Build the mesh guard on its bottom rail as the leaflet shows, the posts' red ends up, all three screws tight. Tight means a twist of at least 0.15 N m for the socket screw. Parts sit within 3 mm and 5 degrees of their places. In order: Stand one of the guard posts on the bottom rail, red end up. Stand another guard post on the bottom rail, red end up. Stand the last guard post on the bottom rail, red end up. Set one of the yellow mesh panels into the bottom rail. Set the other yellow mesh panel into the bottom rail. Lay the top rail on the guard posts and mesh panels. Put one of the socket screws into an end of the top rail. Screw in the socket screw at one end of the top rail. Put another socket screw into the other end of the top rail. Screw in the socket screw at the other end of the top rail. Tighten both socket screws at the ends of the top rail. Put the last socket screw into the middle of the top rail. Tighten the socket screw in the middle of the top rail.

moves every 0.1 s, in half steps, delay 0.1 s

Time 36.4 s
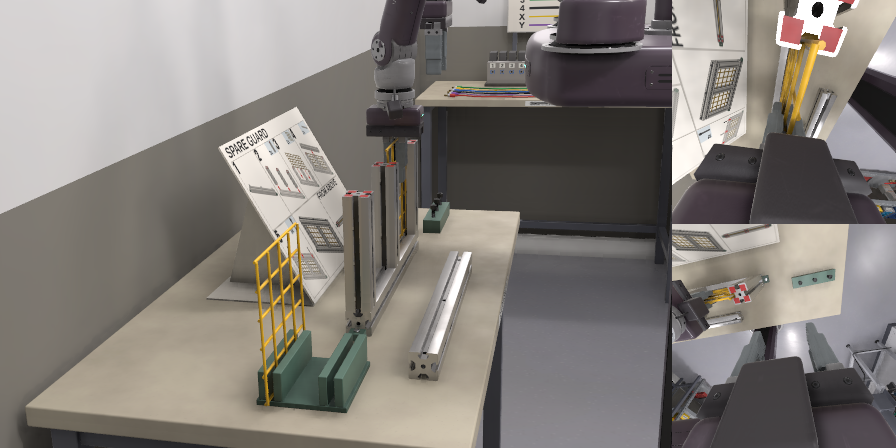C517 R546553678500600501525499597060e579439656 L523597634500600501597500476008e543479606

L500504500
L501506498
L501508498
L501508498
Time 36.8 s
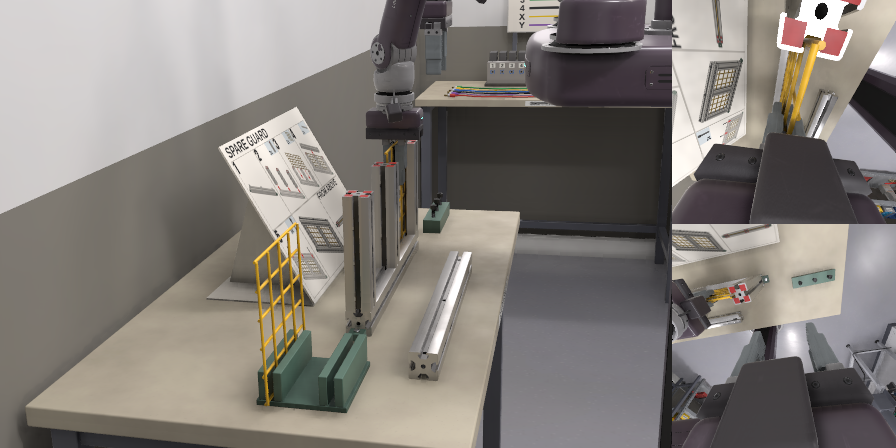C517 R546553678500600501525499597060e579439656 L523599635500600500597500476008e543480606

L502508497
L502504497
hold
hold
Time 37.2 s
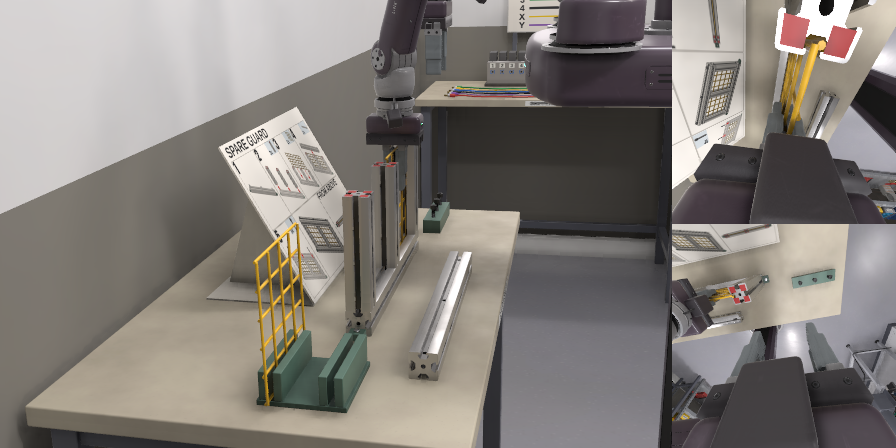C517 R546553678500600501525499597060e579439656 L523601635500600501597500476008e543482607

R502498497500500500476 L502498497500500500527
hold
L501498498
hold
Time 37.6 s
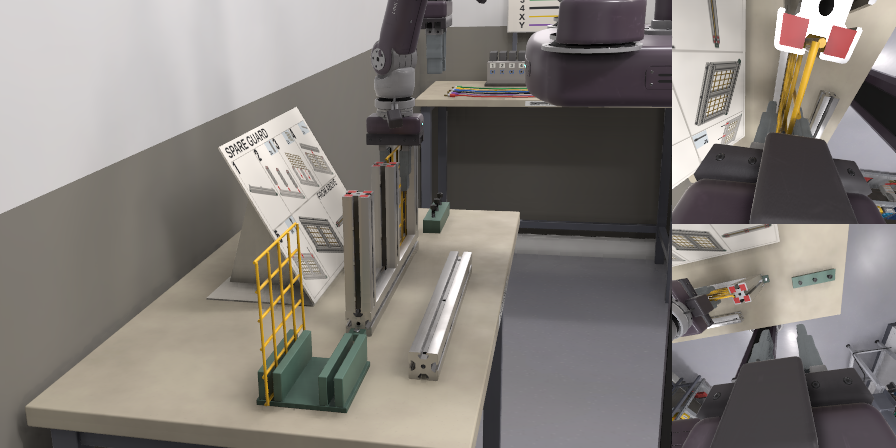C517 R546553678500600501525499597036e579439656 L523601635500600500597500476036e543482607

hold
hold
L501496496
L502482497
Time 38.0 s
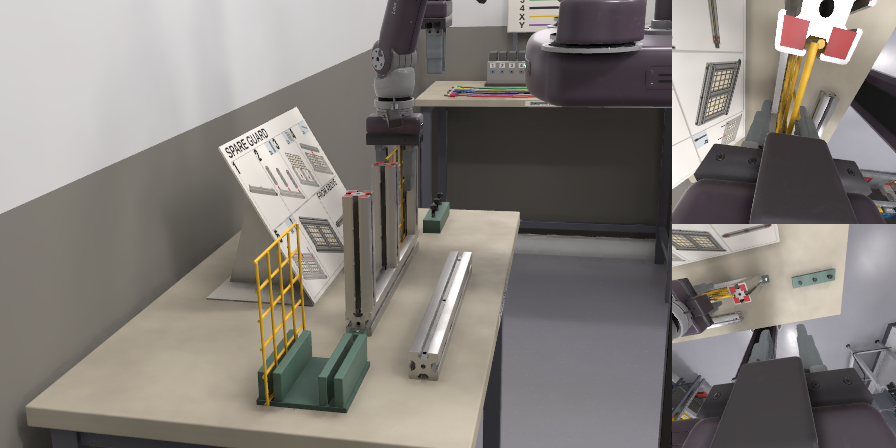C517 R546553678500600501525499597036e579439656 L523601635500600500597500476035e543482607

R501498496 L501464498
R498494483 L502438497
R494490468 L501414496
R488484443 L502408491
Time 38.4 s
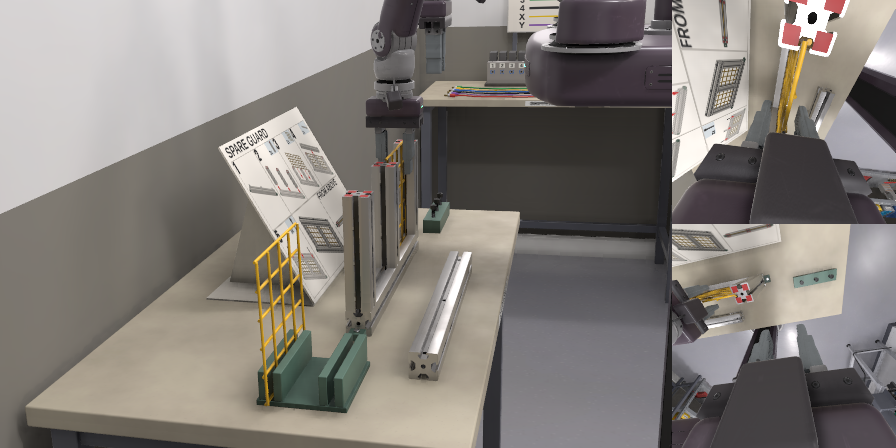C517 R546553676500600501525499597036e579439655 L523591635500600501597500476035e544476605

R482482423 L498416483
R483486421 L488442460
R484492432 L476468436
R490508454 L466486416
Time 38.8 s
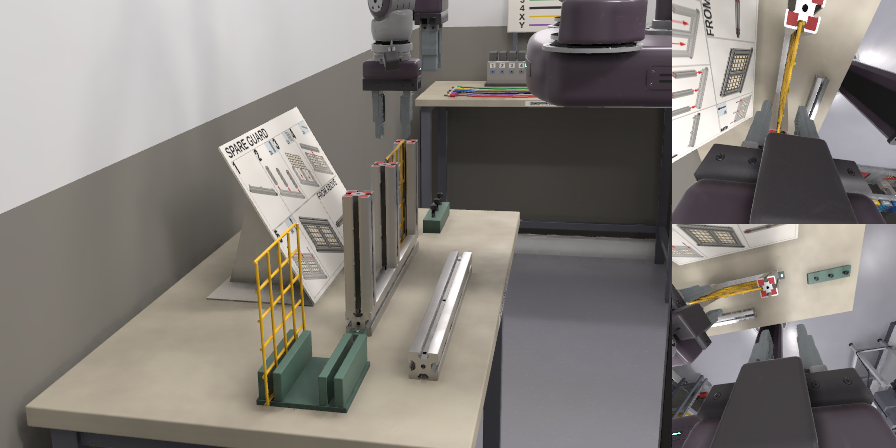C517 R542550662500600502525498597036e580437648 L521576629500600501597501476035e546462598

R496522476 L462494402
R499518489 L461498394
L461498394
Re500502500 L464498393e464486445
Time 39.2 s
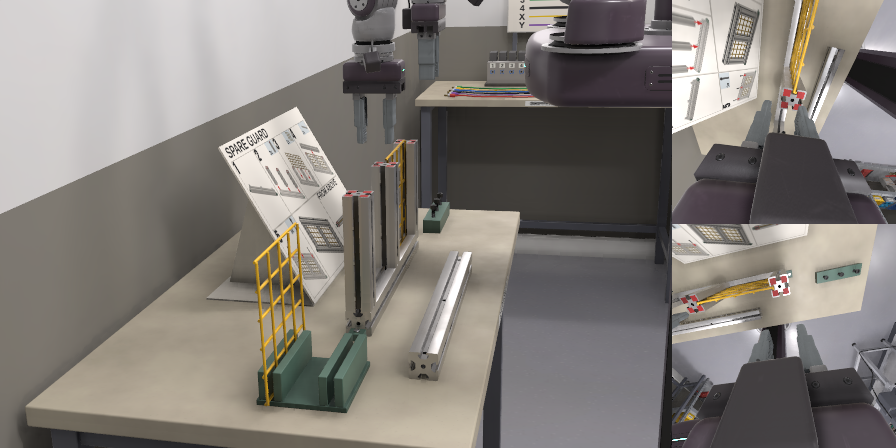C517 R540554657500600501525499597036e577438646 L512575608500600501597500476035e541457586

L462498395
L461498394
L460498395
L460498395
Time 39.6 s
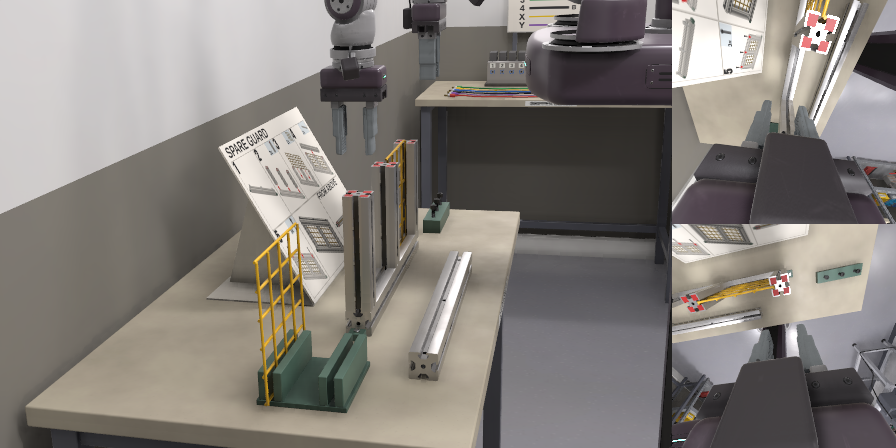C517 R541554657500600501525499597036e577438646 L504575586500600501597500476035e533455573

L461498397
L461498394
L461496394
L462496395
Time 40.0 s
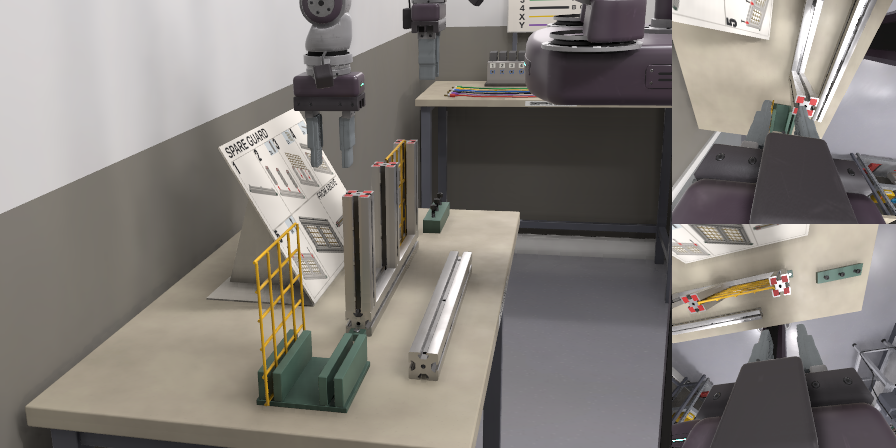C517 R540554657500600501525499597036e577438646 L495574563500600501597500476035e528455559

L462498395
L461498394
L460498395
L461496397
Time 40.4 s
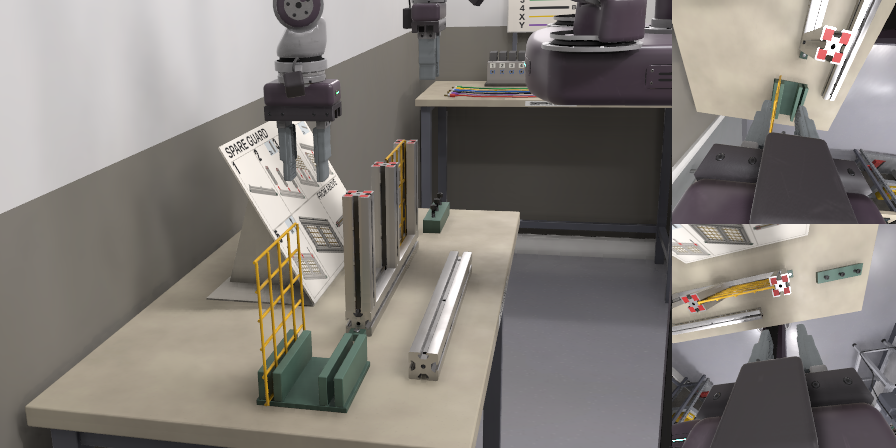C517 R541553657500600501525499597036e577438646 L486574541500600501597500476035e524457545

L465498402
L472510422
L479524446
L490534470
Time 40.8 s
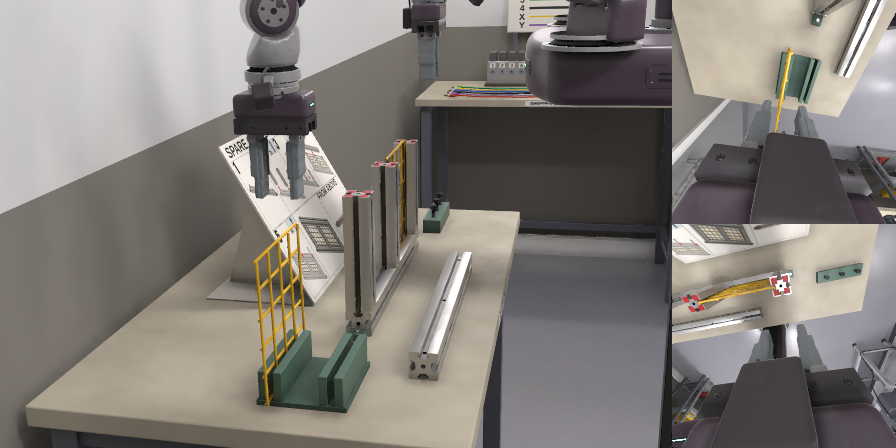C517 R541553656500600501525499597036e577438646 L479576522500600501597500476035e521462533

L497534490
L501522498
hold
hold
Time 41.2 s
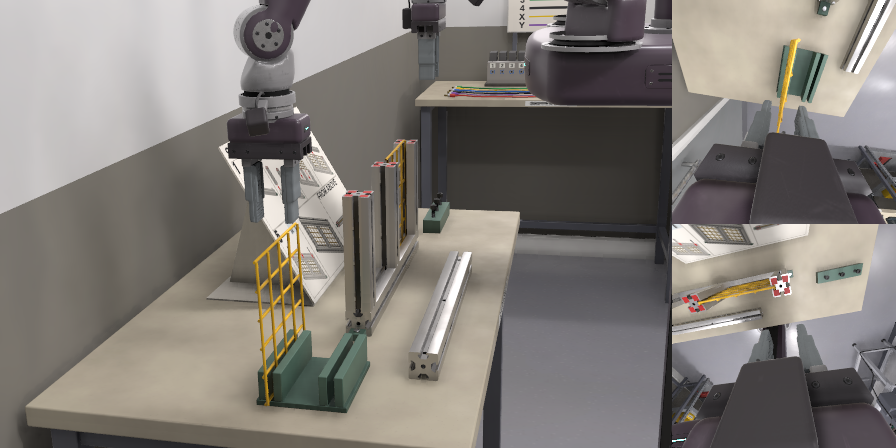C517 R540554657500600501525499597036e577438646 L478582520500600501597500476035e519468530

hold
hold
L503498502
R502500504 L502498504
L502498504
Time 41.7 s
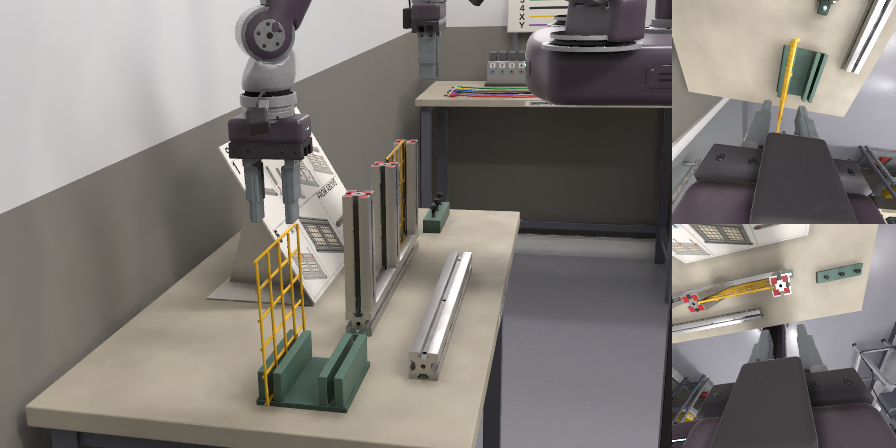C517 R540553657500600501525499597036e577438646 L478582520500600500597500476035e519468530

L503498502
hold
hold
L504514501
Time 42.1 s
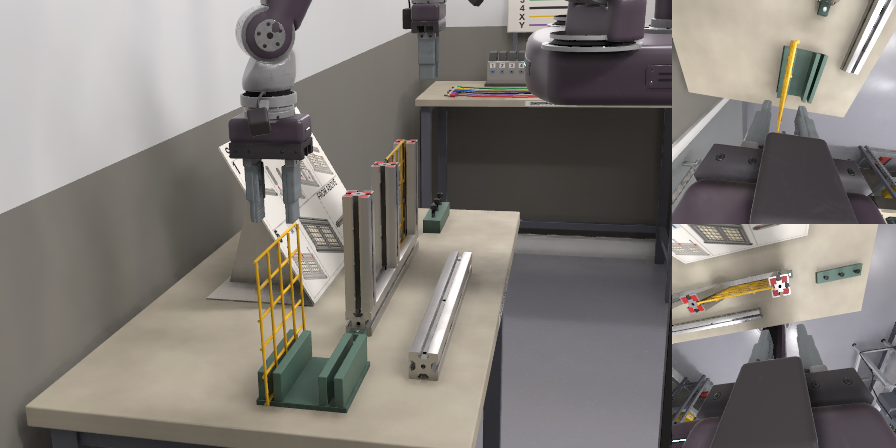C517 R540554657500600501525499597036e577438646 L478582520500600500597500476035e519468530

L506534499
L504558498
L504578498
L503580500
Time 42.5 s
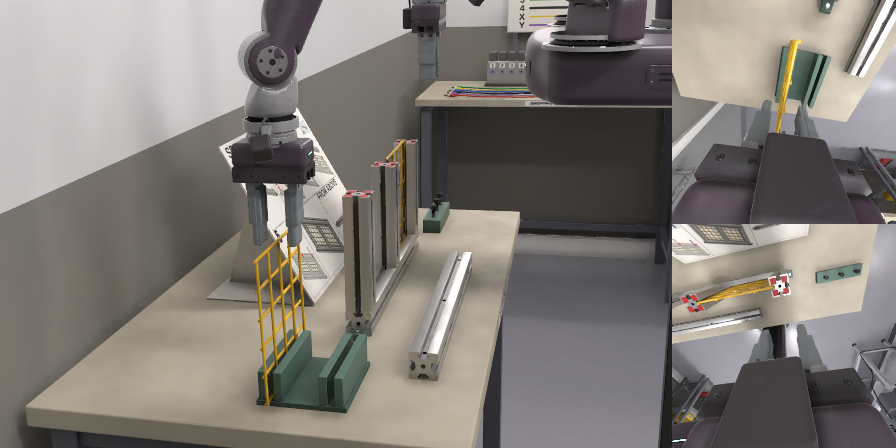C517 R541554657500600501525499597036e577438646 L479592520501600500597500476035e516474530

L504572501
L503552502
L502532501
L502514501
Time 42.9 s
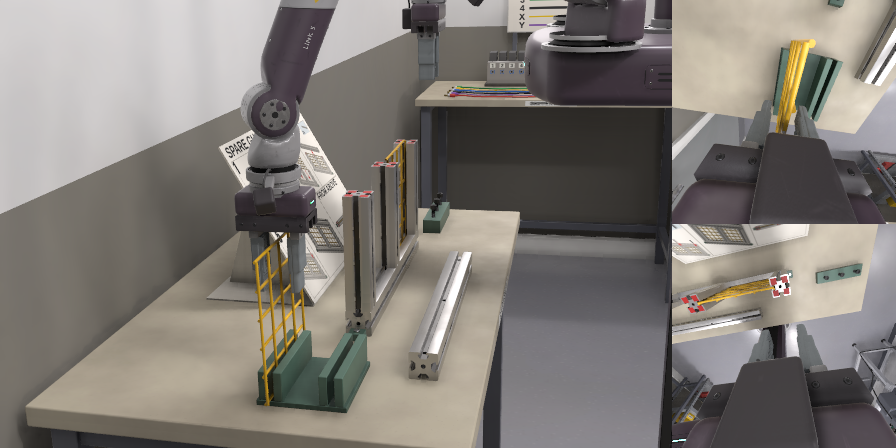C517 R540554657500600501525499597036e577438646 L479606520501600501597499476035e512486528

hold
hold
hold
L503496500499500502464
hold
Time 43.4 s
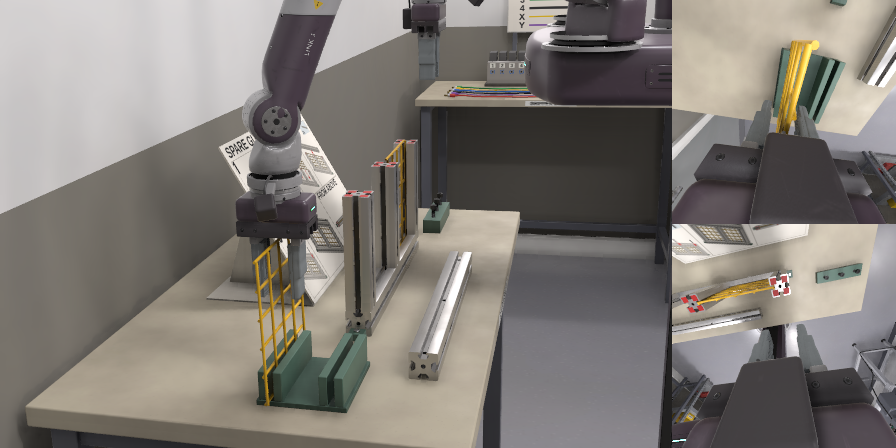C517 R540554657500600501525499597036e577438646 L479607520500600500597500476035e512488528

L502498501500500500500
hold
hold
hold
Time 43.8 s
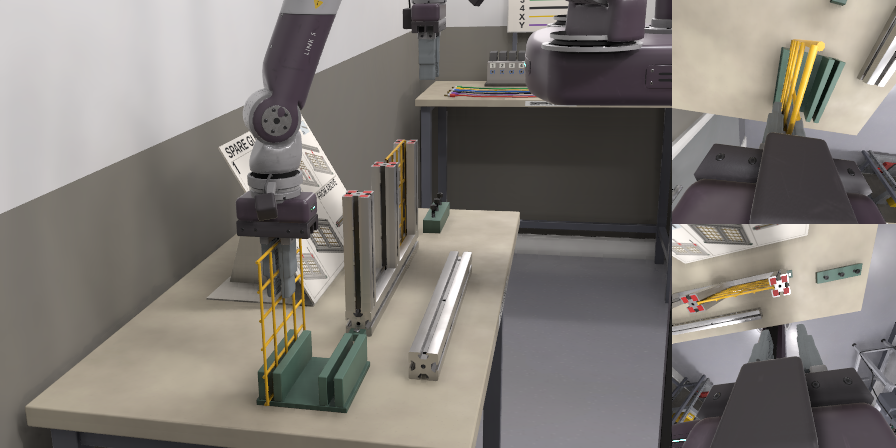C517 R541554657500600501525499597036e577438646 L479607520500600500597500476008e512488529

L502490501
L502476501
L503452500
L502426501
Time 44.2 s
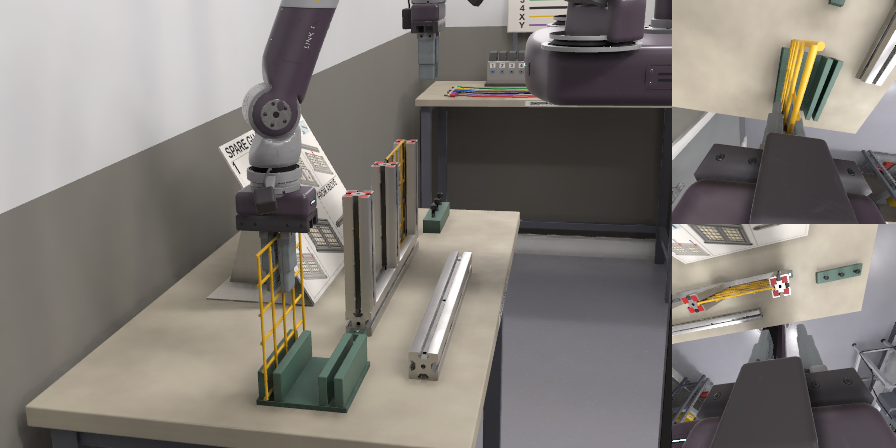C517 R540554657500600501525499597036e577438646 L479604520500600500597500476008e512486529

L506412512
L510416530
L515426552
L519438573
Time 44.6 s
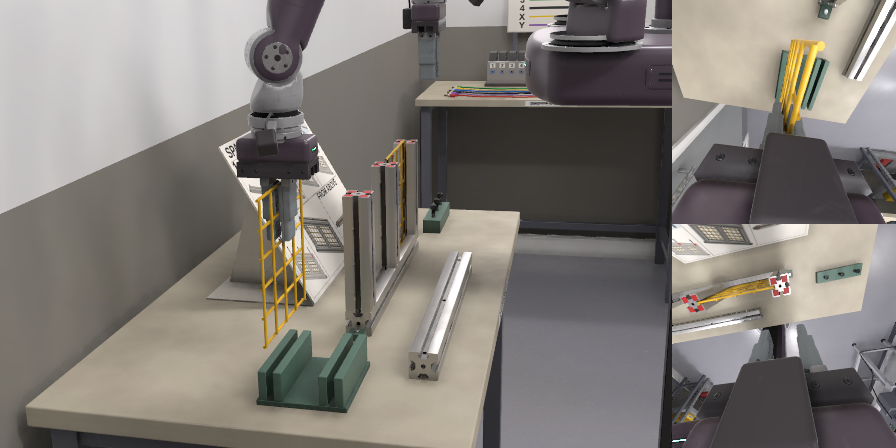C517 R541554657500600501525499597036e577438646 L480587524499600500597501476008e517472531

L521446587
L523446591
L524446590
L526446588
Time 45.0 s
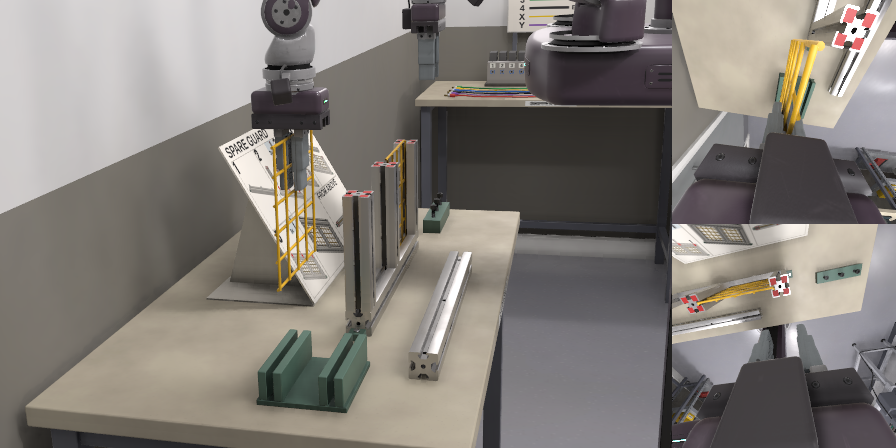C517 R540554657500600501525499597036e577438646 L484575542499600499597501476008e522460543

L528446588
L528444588
L532444586
L537446587
